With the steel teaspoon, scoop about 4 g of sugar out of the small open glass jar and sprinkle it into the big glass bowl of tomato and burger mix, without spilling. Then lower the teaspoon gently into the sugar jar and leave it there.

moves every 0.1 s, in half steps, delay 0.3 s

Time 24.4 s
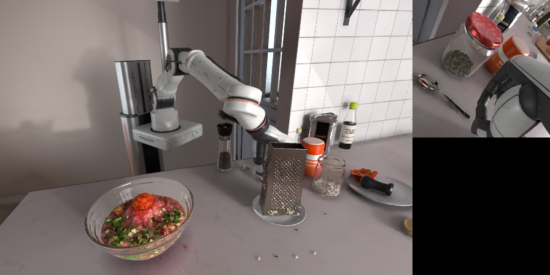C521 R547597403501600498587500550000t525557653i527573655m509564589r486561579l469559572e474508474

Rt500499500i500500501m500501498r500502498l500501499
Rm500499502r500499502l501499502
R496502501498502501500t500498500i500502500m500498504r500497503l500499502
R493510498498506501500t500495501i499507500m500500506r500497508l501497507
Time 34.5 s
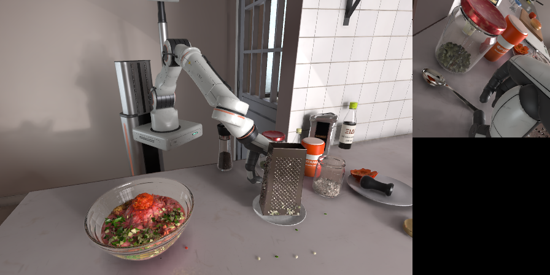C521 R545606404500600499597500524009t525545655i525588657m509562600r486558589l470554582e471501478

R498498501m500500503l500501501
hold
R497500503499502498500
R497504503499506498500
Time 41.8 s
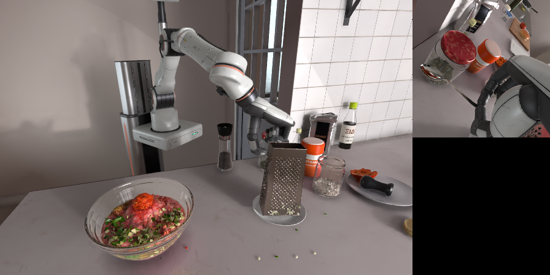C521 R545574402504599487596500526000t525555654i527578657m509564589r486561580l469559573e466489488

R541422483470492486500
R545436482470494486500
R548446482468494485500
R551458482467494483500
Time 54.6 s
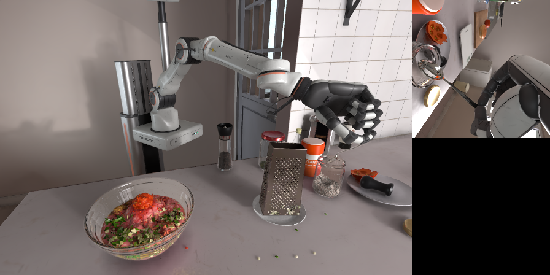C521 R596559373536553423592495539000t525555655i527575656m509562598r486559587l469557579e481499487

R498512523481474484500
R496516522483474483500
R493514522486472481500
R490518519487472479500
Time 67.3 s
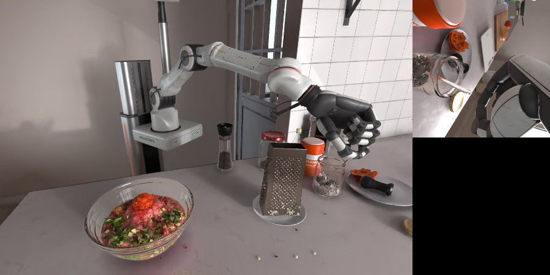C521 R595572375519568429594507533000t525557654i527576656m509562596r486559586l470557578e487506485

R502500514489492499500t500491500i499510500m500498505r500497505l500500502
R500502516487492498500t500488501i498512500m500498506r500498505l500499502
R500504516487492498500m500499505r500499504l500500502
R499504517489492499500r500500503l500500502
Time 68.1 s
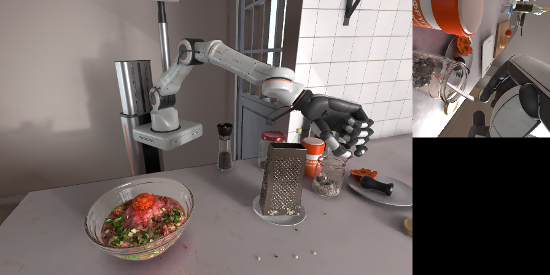C521 R596572379527557423591511541009t524545655i525589657m509561605r486557593l469556582e484500489

R494508511494498500500
R494510508497498500500
R495510507
R494508505
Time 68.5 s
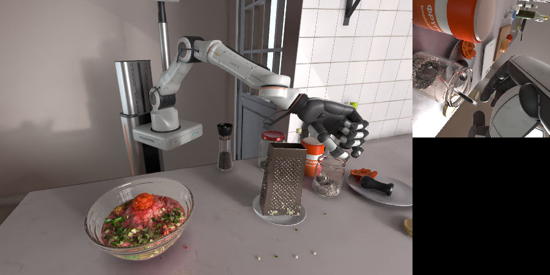C521 R596574381530553421590513542009t524545655i525589657m508561605r486557594l469555585e484498490

R495504504
R497500503
hold
R498498501497500500500
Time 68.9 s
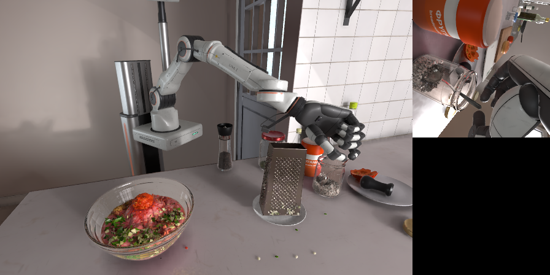C521 R595576382530553421589513543009t524545655i525589657m508561605r486557594l469555585e484497491

R498498501
R498498501500500500500
hold
hold
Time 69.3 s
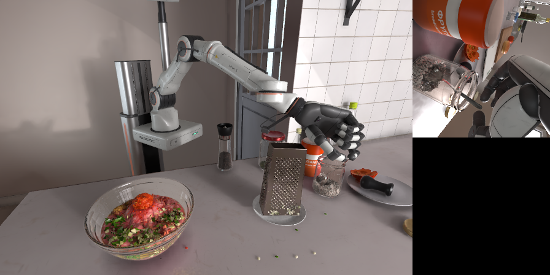C521 R596576382530552420589514543009t524545655i525589657m508561605r486557594l469555585e484497491

hold
hold
hold
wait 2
R495502504
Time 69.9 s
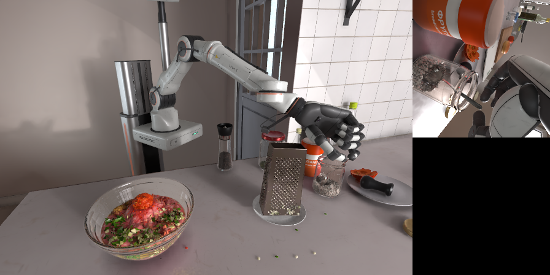C521 R595576382530552420589514543009t524545655i525589657m508561605r486557594l469555585e484497491

R494506508
R494506508
R495504507
R495502504
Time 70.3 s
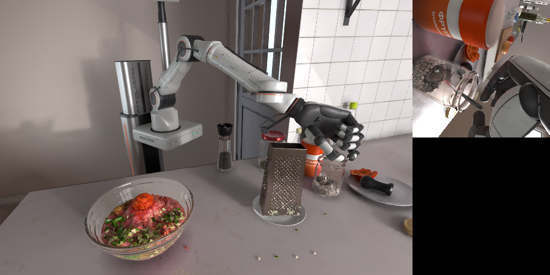C521 R595577383530552420589514543009t524545655i525589657m508561605r486557594l469555585e483497491

hold
hold
hold
hold
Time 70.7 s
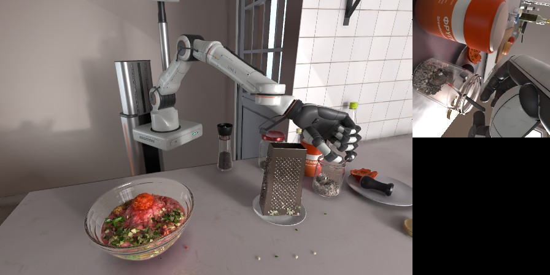C521 R595578383530552420589514543009t524545655i525589657m508561605r486557594l469555585e483496491

hold
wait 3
Rt500502500i500499500
Rt500505500i501496500
R500498500
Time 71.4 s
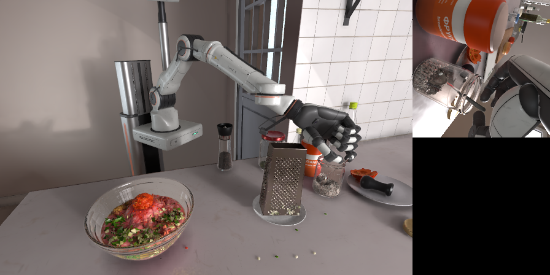C521 R595578383530552420589514543009t524545655i525589657m508561605r486557594l469555585e483496491

Rt500503500i500495500
R498498501t500502500i500495500
Rt500502500i500495500
Rt500503500i501495500
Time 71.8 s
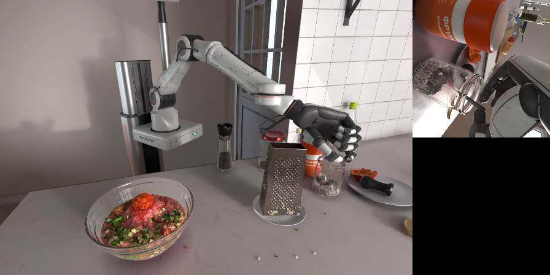C521 R595578383530552420589514543003t525549655i526585657m508561605r486557594l469555585e483497491

Rt500504500i501495500
Rt500504500i501495500
Rt500504500i501495500
Rt500500499i500499499
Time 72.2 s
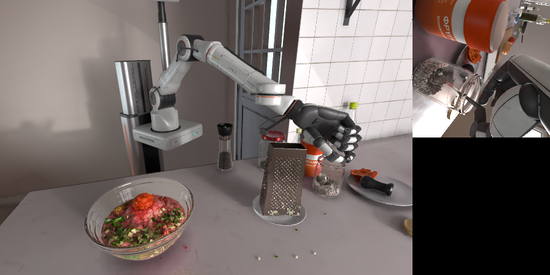C521 R595578383530552420589514543000t525553655i526580657m508561605r486557594l469555585e483497491

Rt500502498i500497498m500501499r500500499l501500499
Rt500503497i500497497m500501497r500500497l501501497
Ri500496498m501500496r500500496l501501496
Rm500500496r500500496
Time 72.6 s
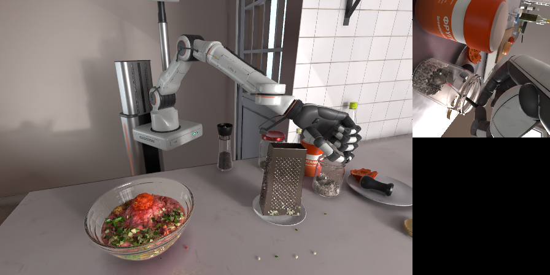C521 R595578383530552420589514543000t524554655i527577657m508561605r486557594l470555585e483497491

Rt501504499m500500497r500501497l500501498
Rm500500498l500501498
Rr500501498
hold
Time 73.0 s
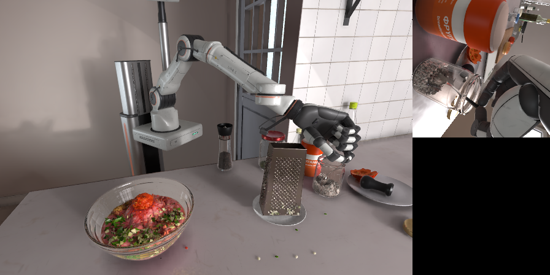C521 R595578383530552420589514543000t524554654i526576657m509562600r486557589l470556580e483497491

hold
hold
R498496501
R499492498
R499488498
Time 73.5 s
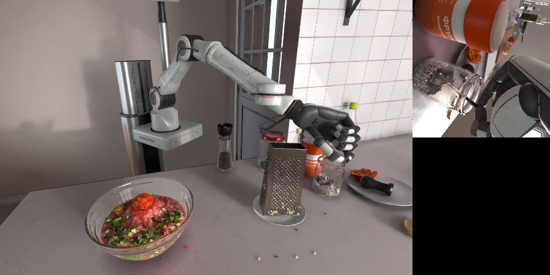C521 R595578383530552420589514543000t524554655i526576657m509562599r486558587l470557579e483497491

R499486498
R502482499
R500480497
R499480498
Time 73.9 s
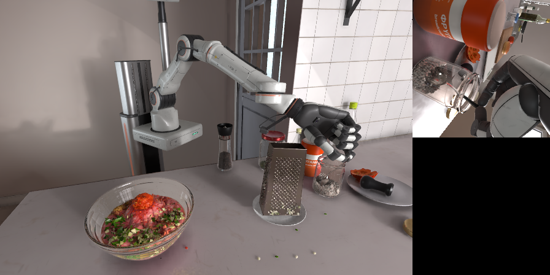C521 R595576383530552420589514543000t524554655i526576657m509562599r486558587l470557579e483496491

R499482498
R500488500
R500496500
hold
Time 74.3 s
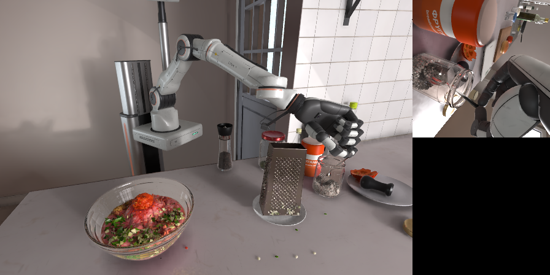C521 R595573382530552420589514543000t524554655i526576657m509562599r486558587l470557579e483496491

hold
hold
hold
hold
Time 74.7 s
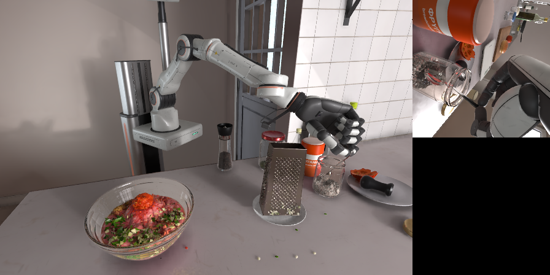C521 R595572382530552420589514543000t524554655i526576657m509562599r486558587l470557579e483496491

hold
hold
R495496504499494496500
R494494505498490489500
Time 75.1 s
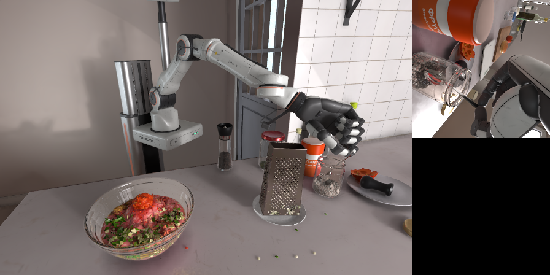C521 R595572382530552420589514543000t524554655i526576657m509562599r486558587l470557579e483496491

R490490506496486483500
R490488506493482480500
R488488505491480474500
R488488505491478471500
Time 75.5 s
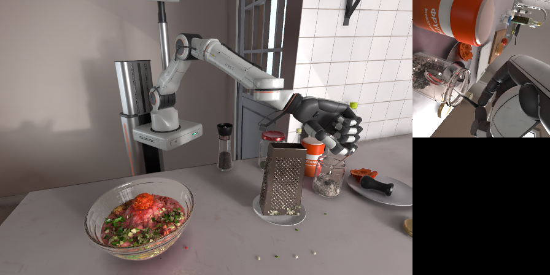C521 R595571383539548422587508548000t524554655i526576657m509562599r486558587l470557579e481495491

R486492502489476472500
R487494503488476474500
R490504504486476478500
R492512507486476483500
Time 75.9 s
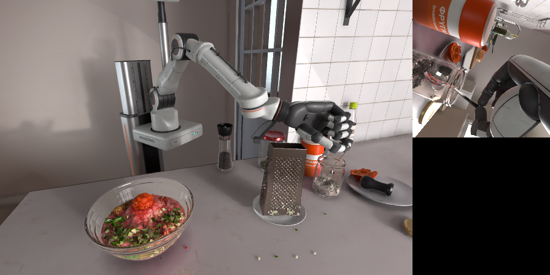C521 R594568384559533426579495561000t524554655i526576657m509562599r486558587l470557579e477496487

R495518504491480489500
R496522501496486493500
R497522503499488496500
R497520503503492500500
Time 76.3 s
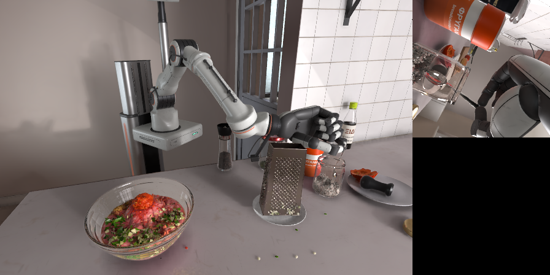C521 R593569385573518434568492573000t524554655i526576657m509562599r486558587l470557579e477503480

R497514500508494503500
R500510500511496506500
R501504502511498509500
R503500503512498511500
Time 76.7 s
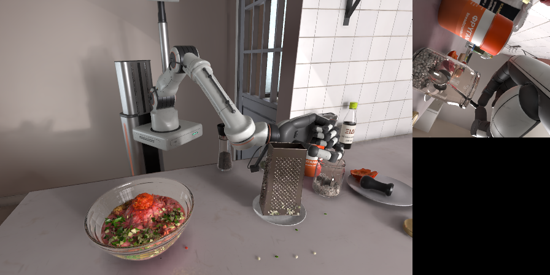C521 R593573385577519440563490577000t524554655i526576657m509562599r486558587l470557579e477508476

R501502504512498511500
R503502503510500512500
R504502505510502512500
R503498503510502512500
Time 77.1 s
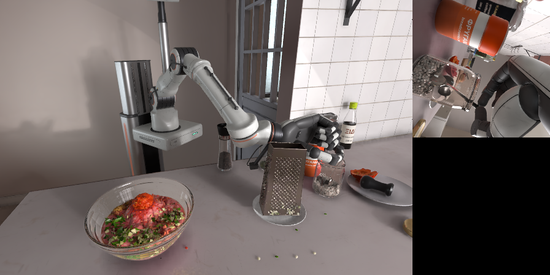C521 R593575386577530443562488577000t524554655i526576657m509562599r486558587l470557579e477509476

R501500502510502512500
R503500500510502512500
R504498499510502512500
R504494499511504509500
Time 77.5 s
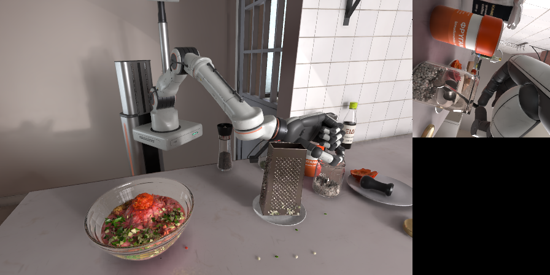C521 R594577386573541445564487576000t524554655i526576657m509562599r486558587l470557579e478509477

R503490497509508508500
R502488493509512508500
R502488493511512506500t501505497m500500498
R501488492510512505500t501506497r500500498l501500499
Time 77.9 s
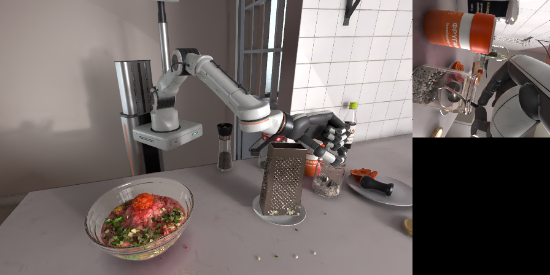C521 R595577385568551447567486573000t524554655i526576657m509562599r486558587l470557579e479509477

R499488490510514505500i501495498m500500497r500501498l500500498
R499488490511516506500
R498488489512518505500t501504498i501496498
R497488487512518505500
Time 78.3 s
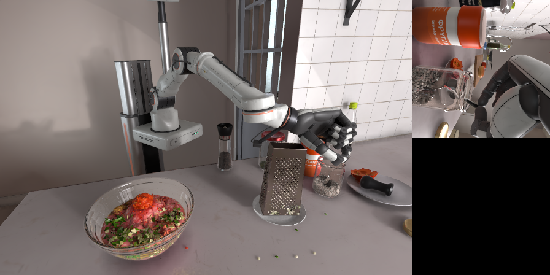C521 R595575383560558445575484565000t524555654i526577657m509562597r486558586l470557578e480508478

R495488485515520505500
R497490484518522506500t501505498i501494497r499500499
R494494481520522504500t501506497m500501499l501501499
R493496480521522506500
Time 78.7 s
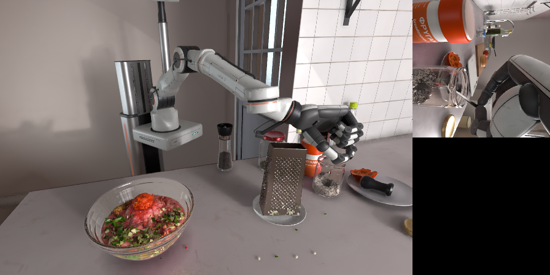C521 R594574380549567445583481552000t525555654i526577658m509562596r486559585l469557577e480507479

R490496479522522504500t501507497i501493496m500501498r500501498l501501498
R489496481524522503500
R486498481521524500500t501508496i502492495m500500498r500501498l500500498
R484498482518526500500
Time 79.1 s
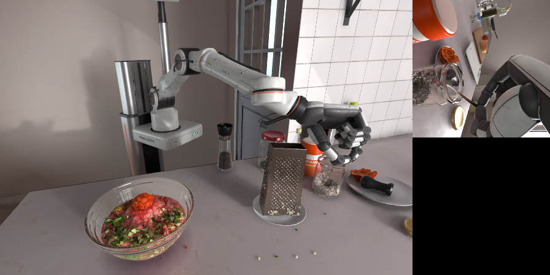C521 R592574375537578450591478534000t525555654i526577658m509563594r486559584l469558576e482510478

R481498484517526501500t501509496i502490494m500500497r500501498l500501499
R478496484516526500500
R478500484519524497500
R480506486523522496500m500501499r500501498l500500499
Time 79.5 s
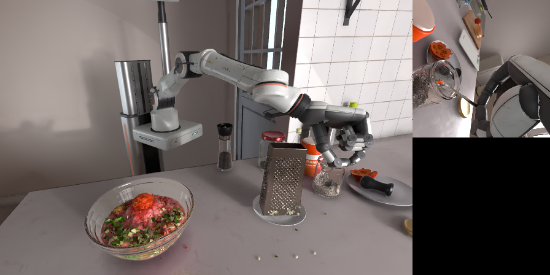C521 R588575371528586457596475513000t525555654i527577658m509563592r486560582l469558574e482512477

R484514487526518496500
R485512489527516495500
R484512490526514493500
R485508495525514492500
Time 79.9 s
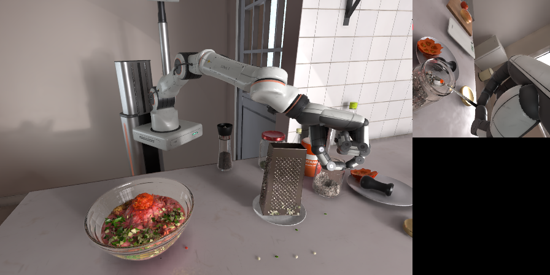C521 R584577369523592468596473492000t525556654i527577658m509564590r486561580l468559573e481515474

R489498499522512494500
R491490502517510496500
R494484502509508498500
R495484504504506499500
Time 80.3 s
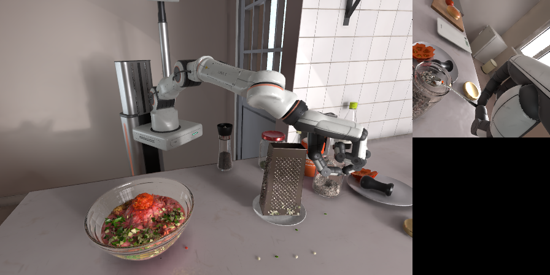C521 R581579368525595484593472477000t524556654i527577658m509564590r486561580l468559573e481521471

hold
R500494503
hold
hold
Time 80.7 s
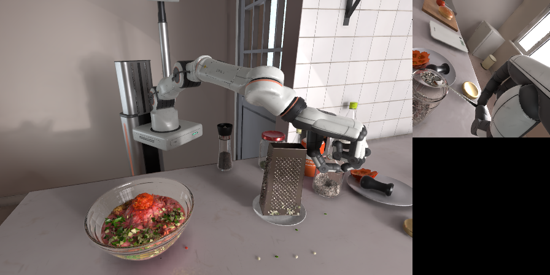C521 R581577368526596488591472471000t525556654i527577658m509564590r486561580l468559573e480520471

hold
R501494502496496501500
R506488500489490502500
R511482501480486501500
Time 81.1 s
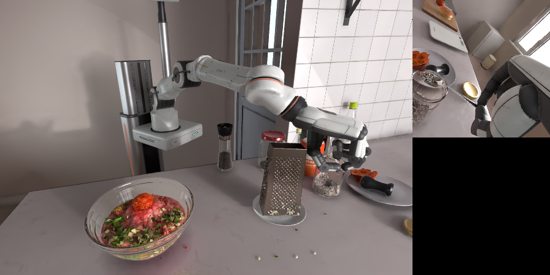C521 R581577368526596487592472471000t525556654i527577658m509564590r486561580l468559573e480521471

R515480503476482502500
R517478504473478502500
R518478506472478501500
R515480508472478501500
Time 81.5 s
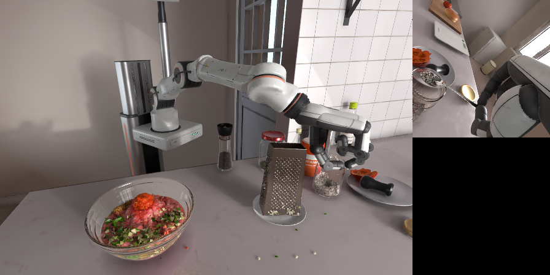C521 R584574367526594477594470485000t525556654i527577658m509564590r486561580l468559573e481521471

R516482513473478499500
R515484514473478497500
R516486515473478497500
R513488518472478498500
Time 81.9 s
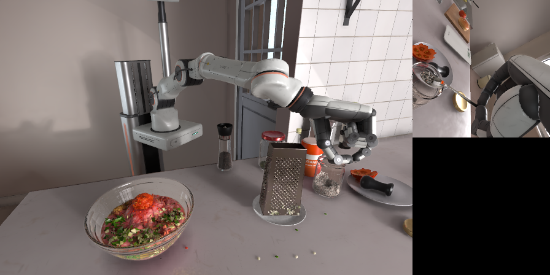C521 R588569367530588462595470507000t525556654i527577658m509564590r486561580l468559573e482518473

R511492519472478498500
R508492522472478495500
R505494524472478495500
R504498526471480494500
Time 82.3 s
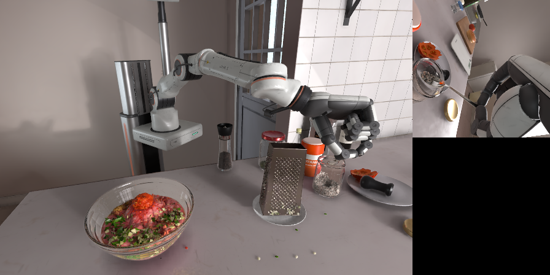C521 R592567370539577450591472529000t524556654i527577658m509564590r486561580l468559573e481513476

R502502527472482492500
R499508530471482491500t501508497i501489493m500500499
R498508531469484492500
R495514531469484492500
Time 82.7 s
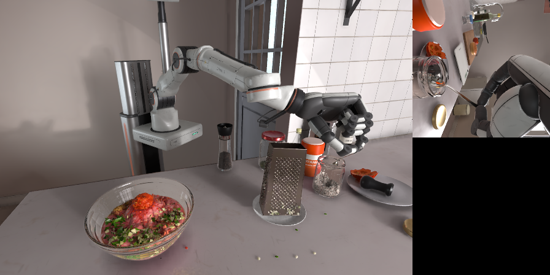C521 R594565375551562441584476548000t525556654i527577658m509564590r486561580l468559573e479506479

R495518531471484491500t501504498i502492495m500500501l501500500
R494522524477484491500t501502500i501495497m500499503r500499502l501499502
R494522521483484493500m500498505r500498504l502499504
R496524517490486495500m500499506r500498505l501498504
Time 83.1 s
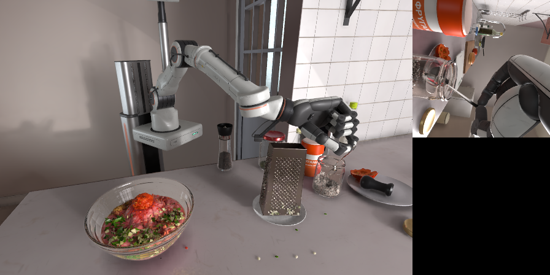C521 R594567381562544435577483562000t524555654i526577658m509564589r486561580l468559573e477502482

R498524513496488498500
R498520510498490501500i501495496m500500503r500499502l501499502
R498514507501492502500
R500510506507494505500
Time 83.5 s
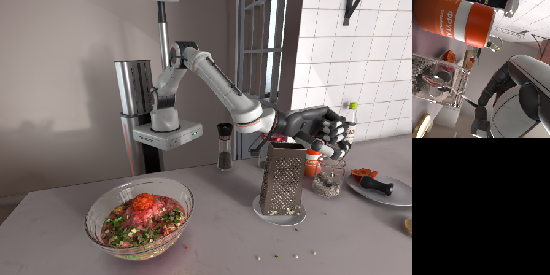C521 R594572384570535438569487571000t524555655i526577658m509562595r486559585l469557577e477504479

R498504501511498506500
R498500501512500508500
R498502501511500506500
R500502503511500506500
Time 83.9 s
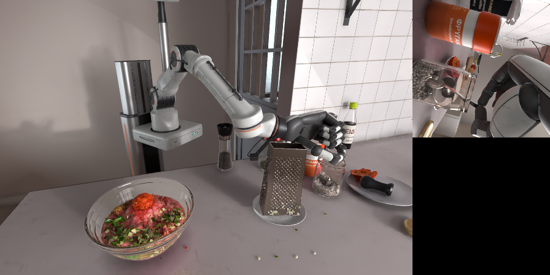C521 R594575385571540443567486573000t524555655i526577657m510562597r486559586l470556578e478507478

R498502501511500506500
R500498500512500508500
R502498499512500508500t501505497
R503498497514502507500
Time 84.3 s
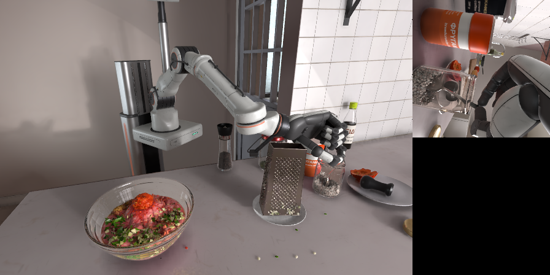C521 R594577386569549447568483572000t524554656i526576656m510562597r486559586l470556578e478508477

R502496496512504505500t501506496i501495498m500500499r499500499l500501499
R500492494510506505500
R499492496507506505500t501508496i501494498m500501498r500501498l500501498
R499494498t501509495m500501497r500501497
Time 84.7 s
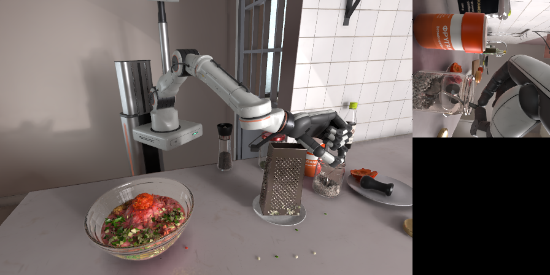C521 R594577385566557451569480569000t524554656i527576656m510562596r486559586l470557578e479511476

R498496501500502500500t501510495i501494497l501501498
hold
Rt502511494i502493496m500500498r500501498l500501498
Rm500501497r500501497l500501498
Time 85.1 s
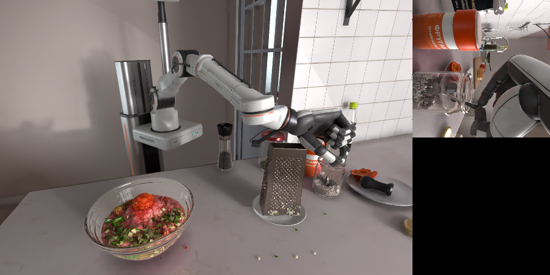C521 R594577384563560451572479566000t524553656i527575656m510563593r486560583l469558576e479511476

hold
hold
hold
hold
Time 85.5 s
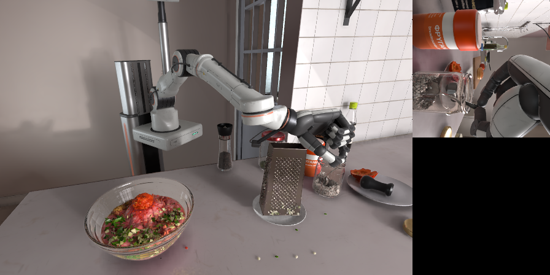C521 R594577384563560451572479566000t525553656i528575655m510564590r486560580l469559573e479511476

Rt502512493i500494498m500500499r499501499l500500499
hold
hold
hold
